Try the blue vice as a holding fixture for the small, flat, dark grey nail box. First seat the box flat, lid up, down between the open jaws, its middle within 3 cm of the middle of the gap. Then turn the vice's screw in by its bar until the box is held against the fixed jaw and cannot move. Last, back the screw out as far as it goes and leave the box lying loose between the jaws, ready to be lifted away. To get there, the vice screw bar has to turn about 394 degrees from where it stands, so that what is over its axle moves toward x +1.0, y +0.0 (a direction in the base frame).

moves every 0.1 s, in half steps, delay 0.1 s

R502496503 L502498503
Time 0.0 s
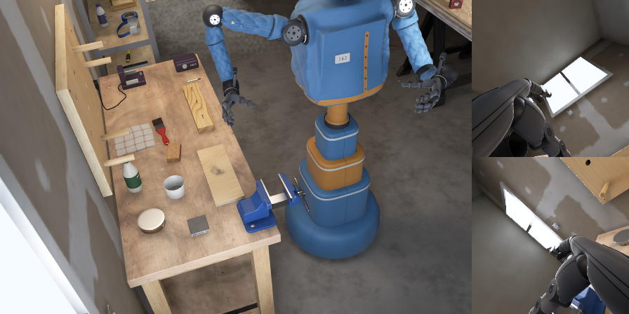C543 R480785620567506426426497433096t517487622i529606624m506607625r482607621e459713686 L635762596401497483483502599096t517513622i529394624m506393625r482393621e684809693

hold
Rr501490501
Rr504458495
Rr505437468
Rr504449448
Rr501477454
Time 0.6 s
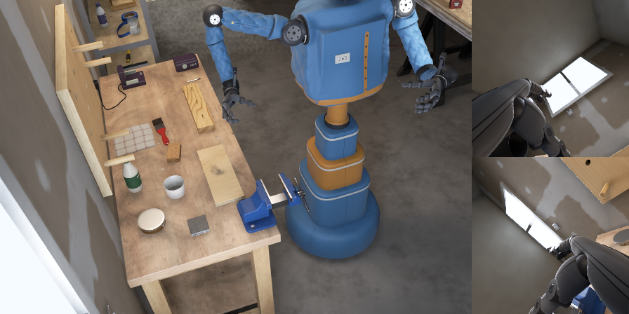C543 R480785620566506426426497433096t517487622i529606624m506607625r487551603e459713686 L636762596401497483483501599096t517513622i529394624m506393625r482393621e684809693

hold
Rr500500492
hold
R501498502r500500499
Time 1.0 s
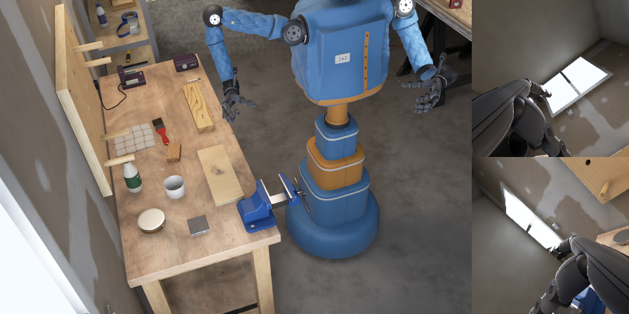C543 R480785620566506426426497433096t517487622i529606624m506607625r487540568e459713686 L636762596401497483483501599096t517513622i529394624m506393625r482393621e684809693

R503502498501498504500
R504506489500496510500
R506512478500494517500e496512501
R509516468501492524500e494516505
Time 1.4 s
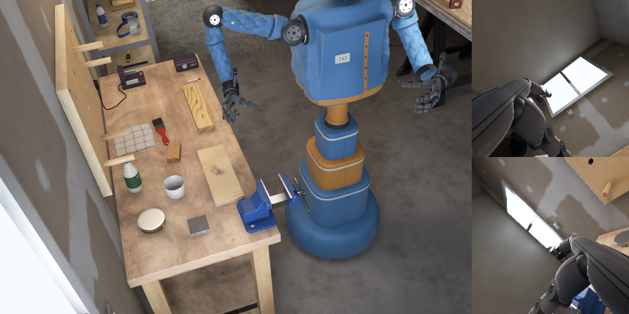C543 R480786618568509427427493432096t517487622i529606624m506607625r487540567e458715686 L636762596401497483483501599096t517513622i529394624m506393625r482393621e684809693

R512518459501490532500e494518502
R510522450501490539500e493522498
R509522438499488546500e492526496
R508520430498486551500e492528496
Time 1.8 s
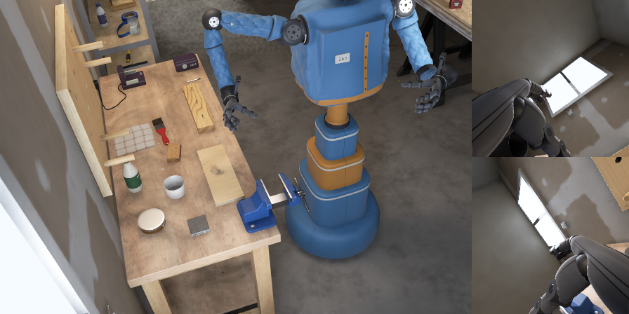C543 R482791610569524432435479427096t517487622i529606624m506607625r487540567e457718686 L635762596401497483483501599096t517513622i529394624m506393625r482393621e684809693

R503516423497486557500e492530496
R498510417498488561500e494528492
R490502413496490565500e494530489
R480494413497492567500e494532489
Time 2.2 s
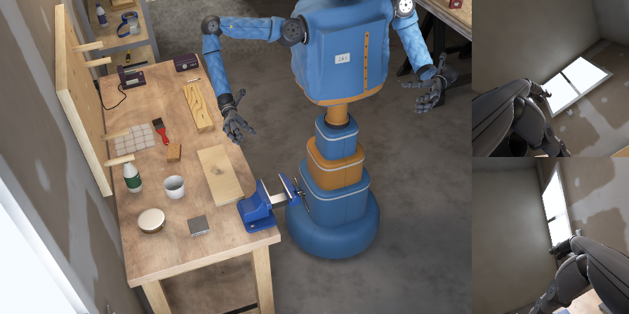C543 R482797592560551438457455422096t517487622i529606623m506607625r487540567e455724684 L635762596401497483483501599096t517513622i529394624m506393625r482393621e684809693

R462486416497496567500e496528491
R444480425500498567500e497526492
R433474433504500566500e497526492
R426464440505502564500e498520491
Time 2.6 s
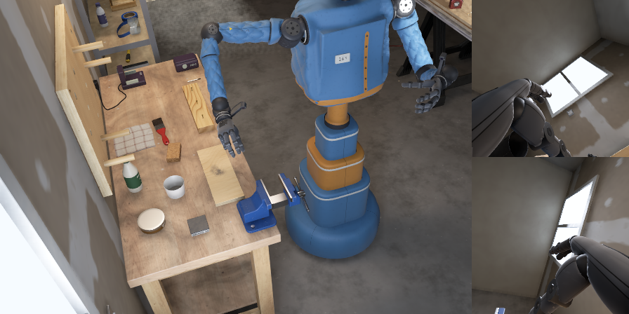C543 R471795571526576440492440421096t517487622i529606623m506607625r487540567e454732682 L636762596401497483483501599096t517513622i529394624m506393625r482393621e684809693

R426458450507502560500e496520488
R427456462509500553500e499520488
R431450471510498547500e500518487
R433450480512498543500e501516484
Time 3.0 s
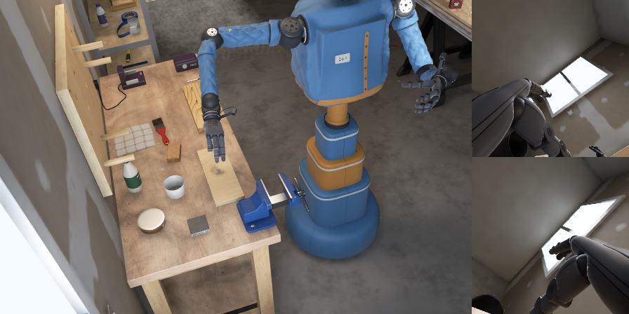C543 R454787561492583445516447417096t517487622i529606623m506607625r487540567e454736680 L636762596401497483483501599096t517513622i529394624m506393625r482393621e684809693

R440452490513496538500e501516484
R448456497512494533500
R457458502510494527500
R465462506511494522500
